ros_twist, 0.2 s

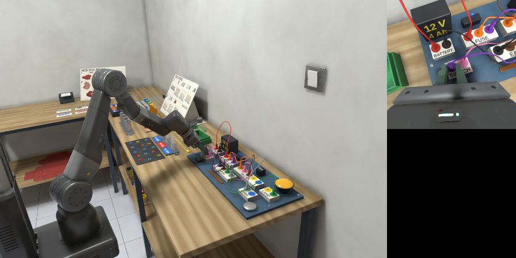R 688 66 850, 57 -21 -79, -35 -94 0, 20. Base. Camera 52 -1012 1483, 44 81 -38, 87 -49 -6

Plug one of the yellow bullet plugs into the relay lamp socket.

twist: {linear: {x: -0.010, y: 0.004, z: 0.015}, angular: {x: 0.00, y: 0.00, z: 0.00}}
gripper: {position: 0.020}
cmd_vel: {linear: {x: 0.000, y: 0.000}, angular: {z: 0.00}}
